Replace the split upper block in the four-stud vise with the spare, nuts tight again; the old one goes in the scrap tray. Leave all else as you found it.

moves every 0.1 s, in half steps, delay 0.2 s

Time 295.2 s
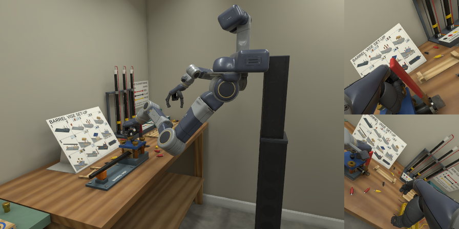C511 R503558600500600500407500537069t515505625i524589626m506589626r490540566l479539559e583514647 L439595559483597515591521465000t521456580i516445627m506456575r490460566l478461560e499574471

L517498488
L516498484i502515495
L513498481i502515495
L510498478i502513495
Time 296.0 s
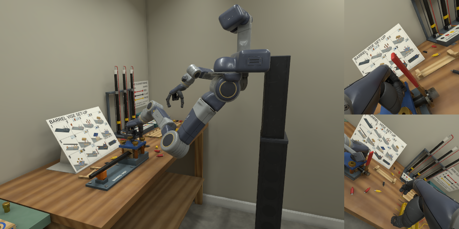C511 R504557600500600500407500537069t515505625i524589626m506589626r490540566l479539559e583514647 L444595556484597515592521465000t521457581i518458622m506456575r490460566l478461560e502577469

L496500487i499498501
L496498487i499497501
L493498485
L489500487i499496502
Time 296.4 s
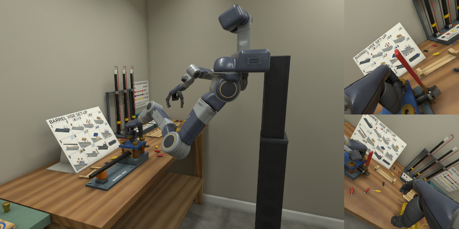C511 R504558600500600500407500537069t515505625i524589626m506589626r490540566l479539559e583514647 L443595554484598515591521465000t521457581i518458622m506456575r490460566l478461560e503577467

L486500488i499495502
L484500488i498493502
L485500492i498492503
L483498493i498489504
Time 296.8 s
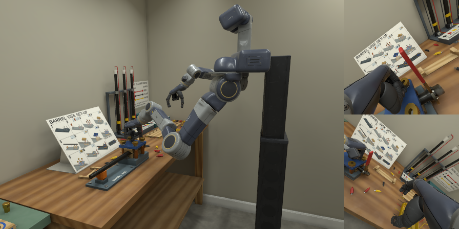C511 R504557600500600500407500537069t515505625i524589626m506589626r490540566l479539559e583514647 L442595552484598515592520465000t521457580i519461621m506456575r490460566l478461560e503577467

L480498496i497488504
L479498498i497486505e487490498
L480498502i497484506e487488500
L478498505i496482506
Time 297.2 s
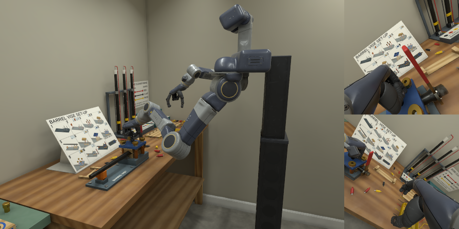C511 R504557600500600500407500537069t515505625i524589626m506589626r490540566l479539559e582514647 L440595551484598515591520465000t521458581i519463620m506456575r490460566l478461560e503577466

L480498508i496481507
L500502500500500500500i496479508
L503502501i495476508
Li496479507
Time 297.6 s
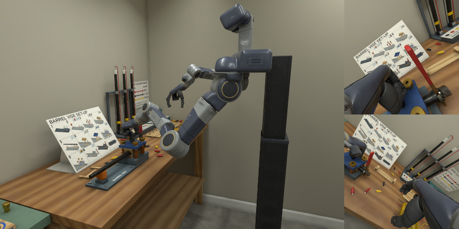C511 R504557599500600501407499537069t515505625i524589626m506589626r490540566l479539559e582514647 L439595551484598515592520465000t521458581i520465619m506456575r490460566l478461560e501575466

hold
Li495477507
hold
Li495477506
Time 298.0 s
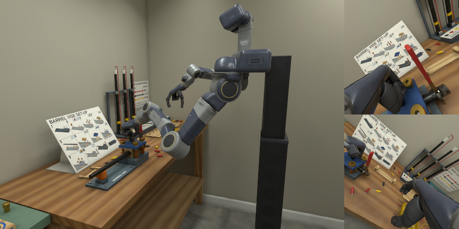C511 R504557600500600501407500537069t515505625i524589626m506589626r490540566l479539559e582514647 L440595550484598515591520465000t521456581i518459622m506456575r490460566l478461560e502576465

L499502504i495476506
L515496500i495475506
L523490495i495473505
L515484495i496478503
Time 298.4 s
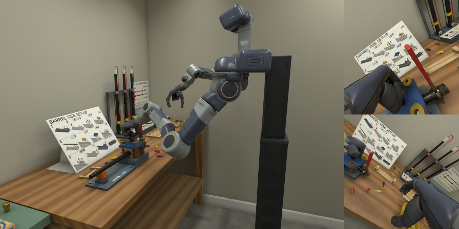C511 R504557600500600500407500537069t515505625i524589626m506589626r490540566l479539559e582514647 L441595550485598515591520465000t521456581i518455624m506456575r490460566l478461560e502576465

L514472498i497482502
L523460501i497486501
L542464501i498493500
L561480502i501509499e506506500
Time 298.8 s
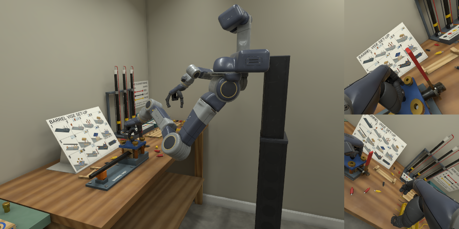C511 R503558600500600500407500537069t515505625i524589626m506589626r490540566l479539559e583514647 L444591549484598515592520465000t521456580i514434628m506456575r490460566l478461560e503577465

L570494501i502513498e515512500
L565500501i502512498e517514501
L553500502i501509498
L540500500i501507498
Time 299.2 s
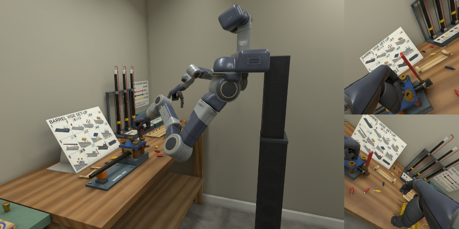C511 R504557600500600500407500537069t515505625i524589626m506589626r490540566l479539559e583514647 L457587550484598515591520465000t521456580i516444627m506456575r490460566l478461560e505579465

L527500500
L512500498
hold
hold
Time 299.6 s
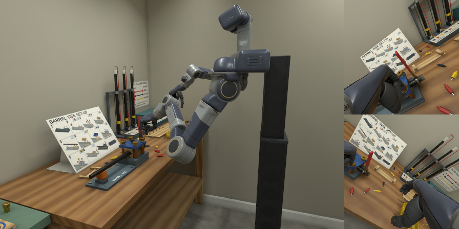C511 R504557600500600500407500537069t515505625i524589626m506589626r490540566l479539559e583514647 L464587550484598515591520465000t521456580i517452625m506456575r490460566l478461560e508581465

L499514498
L499530496
L499536496503500501500
L496530495
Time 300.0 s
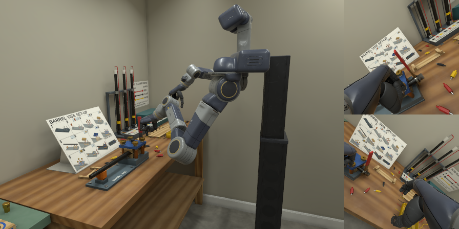C511 R504558600500600500407500537069t515505625i524589626m506589626r490540566l479539559e583514647 L464589550484598515592520465000t521456580i517452625m506456575r490460566l478461560e509582465

L494516487
L494504481
L498500486
hold
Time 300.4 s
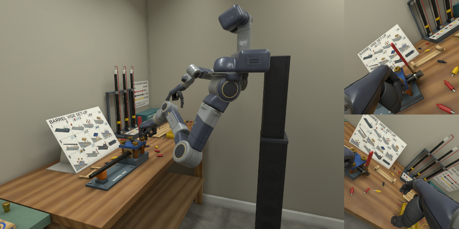C511 R504557600500600500407500537069t515505625i524589626m506589626r490540566l479539559e583514647 L463595548484597516591521465000t521456580i517452624m506456575r490460566l478461560e514585463

hold
L499498498
hold
L496498495
L491500492
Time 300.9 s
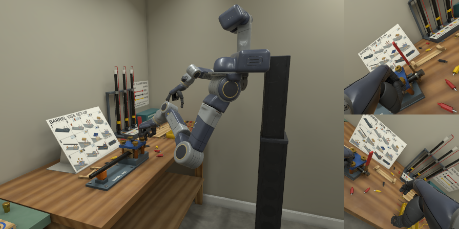C511 R504558600500600500407500537069t515505625i524589626m506589626r490540566l479539559e583514647 L463595547484597516591521465000t521456580i517454624m506456575r490460566l478461560e515585462

R501498497 L489500491
L486500490
L486500490i499494502
L486498490
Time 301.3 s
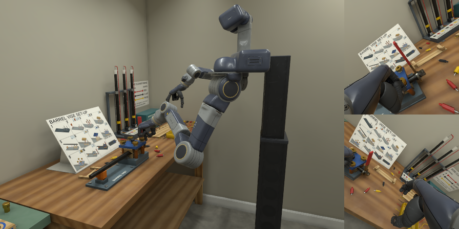C511 R504557600500600500407500537069t515505625i524589626m506589626r490540566l479539559e583514647 L462595547484597516591521465000t521456580i518457623m506456575r490460566l478461560e515585461

L486498490
L485500492i498488504
L484500495i498487505e490492495
L484500497i497484506e486490496
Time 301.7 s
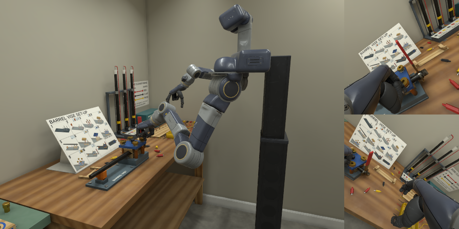C511 R504557600500600500407500537069t515505625i524589626m506589626r490540566l479539559e582514647 L460595545484598516591520465000t521456580i519461621m506456575r490460566l478461560e515585461

L484500501i497482507
L483500507i497481507
L487500512i497482506
L494500514
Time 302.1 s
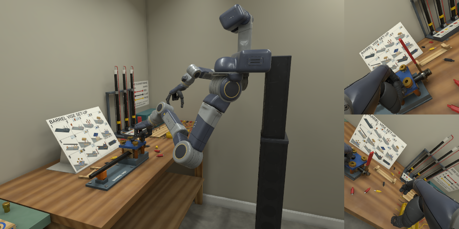C511 R504557600500600501407500537069t515505625i524589626m506589626r490540566l479539559e582514647 L457595543484597515591521465000t521456580i519460621m506456575r490460566l478461560e514584459

L497498511i499495501
L498498507i501508498
L500498506
L500498508i502510497
